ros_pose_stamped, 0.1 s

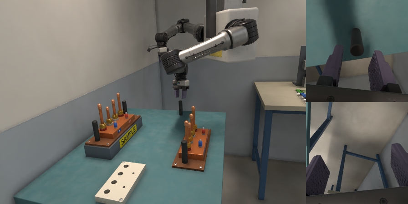R 308 -399 323, 0 0 -100, 0 -100 0, 94. L 283 -67 130, 11 10 -99, 65 -76 0, 41. Base. Camera 675 1197 519, -16 -94 -30, -98 19 -8
right_pose: {position: {x: 0.3081, y: -0.3989, z: 0.3229}, orientation: {x: 1.000, y: 0.000, z: 0.000, w: 0.001}}
right_gripper: {position: 0.0940}
left_pose: {position: {x: 0.2834, y: -0.0665, z: 0.1300}, orientation: {x: -0.936, y: -0.343, z: -0.071, w: 0.026}}
left_gripper: {position: 0.0405}
base: {forward: 0.0000, left: 0.0000, turn_left: 0.000}

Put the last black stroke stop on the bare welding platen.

right_pose: {position: {x: 0.3083, y: -0.3986, z: 0.3228}, orientation: {x: 1.000, y: 0.000, z: 0.000, w: 0.000}}
left_pose: {position: {x: 0.2837, y: -0.0665, z: 0.1280}, orientation: {x: -0.937, y: -0.342, z: -0.070, w: 0.024}}
base: {forward: 0.0001, left: -0.0001, turn_left: 0.000}
